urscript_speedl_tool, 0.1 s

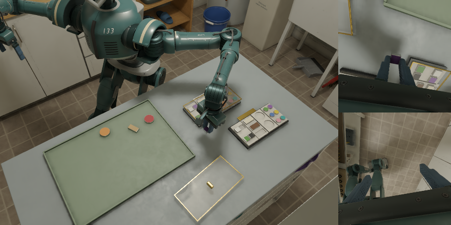R -710 789 943, 0 100 0, -88 0 47, 110. L 158 894 606, 0 100 0, -61 0 79, 21. Base. Camera 958, 0 79 61, 100 0 0

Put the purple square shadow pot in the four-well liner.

speedl(in_tool([0.000, 0.000, 0.000, 0.00, 0.00, 0.00]), a=5) # right
rq_move(0) # right
speedl(in_tool([-0.269, -0.122, 0.000, 0.01, 0.02, 0.09]), a=5) # left
rq_move(227) # left
set_base([0.000, 0.000, 0.00])
